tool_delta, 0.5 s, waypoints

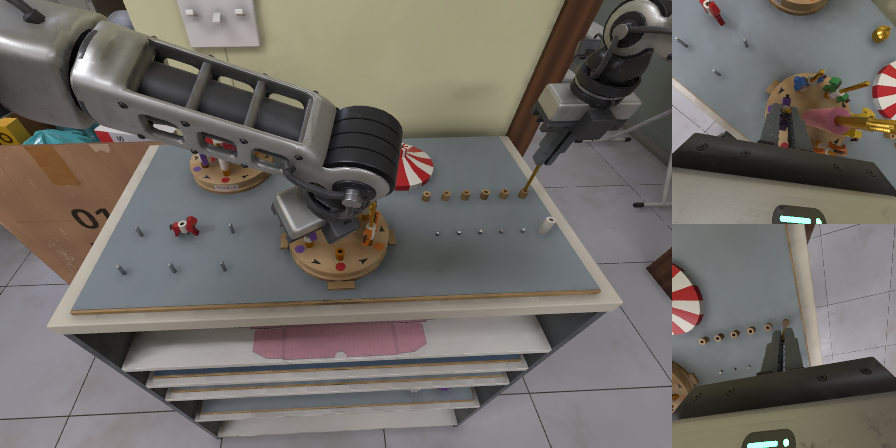R 343 327 444, -1 98 17, 100 0 5, 4. L -37 340 307, -27 86 42, 84 0 54, 12. Base. Head -2 48. Camera 431, 0 74 67, 100 0 0

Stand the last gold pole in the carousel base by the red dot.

R478439465500500500496 L492500514500499500515 B500500500 E499500
